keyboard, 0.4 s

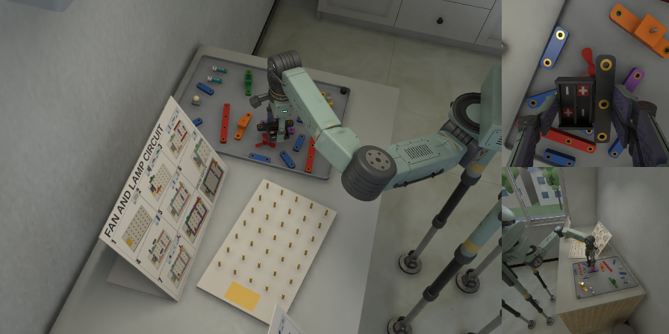R 111 1143 949, 0 100 1, -20 -1 98, 61. Base. Camera 1227, 2 82 58, 100 -3 0

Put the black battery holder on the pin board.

> a18 r2 s93 e8 x8
